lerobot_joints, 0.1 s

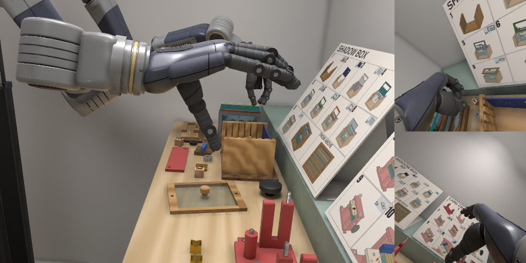R joints -4 34 73 96 48 -87 -75, 527 -403 293, 70 12 -71, 70 12 71, 96, tips 15 -12 123, 21 106 124, 4 106 125, -13 107 122, -28 104 102. L joints 18 36 -41 78 -10 -78 52, 615 201 170, 9 4 -99, -87 -49 -10, 12, tips 15 -34 125, 24 -60 126, 6 -60 126, -10 -40 66, -22 -39 59. Torso joints 721. Base. Camera 484 -836 406, -4 95 -31, 100 6 3
{"right_j1.pos": -4.4, "right_j2.pos": 33.6, "right_j3.pos": 72.9, "right_j4.pos": 96.2, "right_j5.pos": 48.0, "right_j6.pos": -87.0, "right_j7.pos": -74.8, "right_grip.pos": 100, "right_thumb_x.pos": 15.0, "right_thumb_y.pos": -12.1, "right_thumb_z.pos": 123.1, "right_index_x.pos": 21.1, "right_index_y.pos": 105.7, "right_index_z.pos": 124.2, "right_middle_x.pos": 4.0, "right_middle_y.pos": 106.3, "right_middle_z.pos": 125.3, "right_ring_x.pos": -12.5, "right_ring_y.pos": 106.7, "right_ring_z.pos": 121.6, "right_little_x.pos": -28.1, "right_little_y.pos": 104.4, "right_little_z.pos": 102.2, "left_j1.pos": 17.9, "left_j2.pos": 35.6, "left_j3.pos": -41.1, "left_j4.pos": 78.2, "left_j5.pos": -10.3, "left_j6.pos": -78.1, "left_j7.pos": 52.3, "left_grip.pos": 12, "left_thumb_x.pos": 15.0, "left_thumb_y.pos": -33.7, "left_thumb_z.pos": 124.8, "left_index_x.pos": 23.9, "left_index_y.pos": -60.4, "left_index_z.pos": 125.6, "left_middle_x.pos": 6.2, "left_middle_y.pos": -60.1, "left_middle_z.pos": 125.8, "left_ring_x.pos": -9.9, "left_ring_y.pos": -40.2, "left_ring_z.pos": 65.7, "left_little_x.pos": -21.5, "left_little_y.pos": -38.8, "left_little_z.pos": 59.2, "t1.pos": 721.4, "forward.pos": 0.0, "left.pos": 0.0, "turn_left.pos": 0.0}

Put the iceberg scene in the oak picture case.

{"right_j1.pos": -4.4, "right_j2.pos": 33.6, "right_j3.pos": 72.9, "right_j4.pos": 96.2, "right_j5.pos": 48.0, "right_j6.pos": -87.0, "right_j7.pos": -74.8, "right_grip.pos": 100, "right_thumb_x.pos": 14.9, "right_thumb_y.pos": -12.0, "right_thumb_z.pos": 123.1, "right_index_x.pos": 21.1, "right_index_y.pos": 105.6, "right_index_z.pos": 124.3, "right_middle_x.pos": 3.9, "right_middle_y.pos": 106.3, "right_middle_z.pos": 125.3, "right_ring_x.pos": -12.6, "right_ring_y.pos": 106.7, "right_ring_z.pos": 121.6, "right_little_x.pos": -28.2, "right_little_y.pos": 104.3, "right_little_z.pos": 102.2, "left_j1.pos": 19.1, "left_j2.pos": 35.4, "left_j3.pos": -39.2, "left_j4.pos": 77.8, "left_j5.pos": -14.0, "left_j6.pos": -81.7, "left_j7.pos": 56.6, "left_grip.pos": 12, "left_thumb_x.pos": 15.1, "left_thumb_y.pos": -33.5, "left_thumb_z.pos": 124.8, "left_index_x.pos": 23.8, "left_index_y.pos": -60.5, "left_index_z.pos": 125.5, "left_middle_x.pos": 6.2, "left_middle_y.pos": -60.2, "left_middle_z.pos": 125.8, "left_ring_x.pos": -9.9, "left_ring_y.pos": -40.2, "left_ring_z.pos": 65.8, "left_little_x.pos": -21.3, "left_little_y.pos": -38.8, "left_little_z.pos": 59.3, "t1.pos": 721.3, "forward.pos": -0.1, "left.pos": 0.0, "turn_left.pos": 0.0}
